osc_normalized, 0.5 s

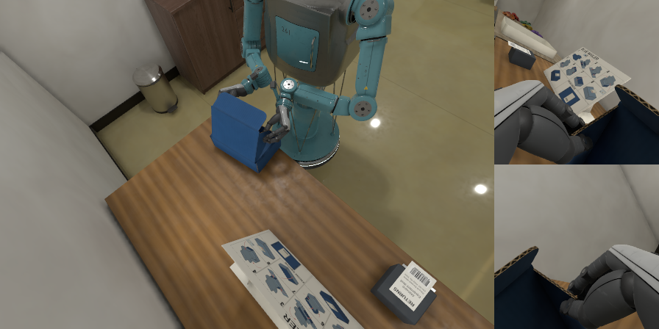R 516 -90 160, 93 28 -24, 30 -96 2, 0, tips 18 39 123, 22 52 125, 5 52 125. L 512 136 161, 94 -24 -23, -26 -97 -3, 0, tips 17 -40 124, 21 -53 126, 6 -52 126. Base. Camera 886 517 960, -27 -40 -88, -64 75 -14

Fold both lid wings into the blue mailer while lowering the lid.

[0.051, -0.034, -0.279, -0.049, -0.024, 0.313, 1.00, -0.007, -0.003, 0.002, 0.001, -0.007, -0.006, 0.000, -0.005, -0.006, 0.050, 0.038, -0.278, 0.048, -0.017, -0.309, 1.00, 0.000, 0.000, 0.000, 0.000, 0.000, 0.000, 0.000, 0.000, 0.000, 0.000, 0.000, 0.000]
